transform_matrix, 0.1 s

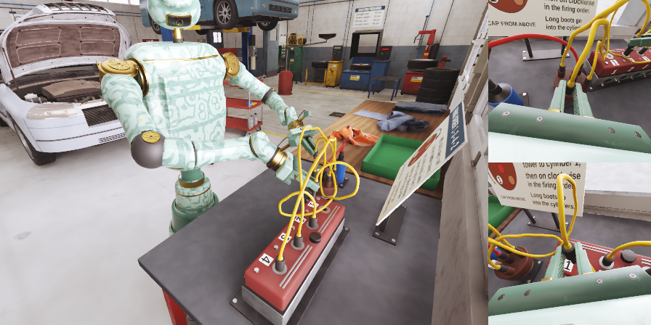R 609 1 205, 76 36 -53, 46 -88 6, 20. L 500 250 190, 80 -34 -49, -41 -91 -4, 15. Base. Camera 819 -580 588, -57 68 -46, 78 63 -2
right matrix: 0.449 0.463 0.764 0.609 0.291 -0.884 0.365 0.001 0.845 0.059 -0.532 0.205; gripper: 0.020
left matrix: 0.434 -0.411 0.802 0.500 -0.233 -0.911 -0.341 0.250 0.870 -0.039 -0.491 0.190; gripper: 0.015
base: 0.000 0.000 0.000

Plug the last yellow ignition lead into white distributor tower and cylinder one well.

right matrix: 0.428 0.430 0.795 0.629 0.224 -0.902 0.368 0.010 0.876 0.020 -0.483 0.189; gripper: 0.000
left matrix: 0.419 -0.370 0.829 0.522 -0.164 -0.929 -0.332 0.242 0.893 0.003 -0.450 0.175; gripper: 0.000
